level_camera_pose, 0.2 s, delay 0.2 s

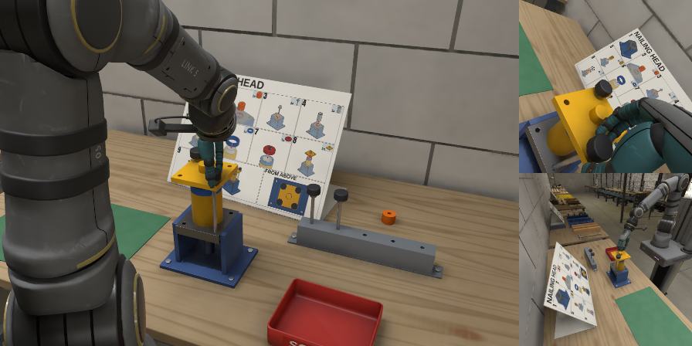R -77 387 718, 0 100 -1, 3 1 100, 31, tips 13 17 104, 20 61 105, 5 61 105. Base. Camera 605, 0 47 88, 100 0 0
R481597429500600499503501600031t500500500i500500500m500500500 B500500500

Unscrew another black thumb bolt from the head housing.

R481596430500600500550500587031t500499500i499501500
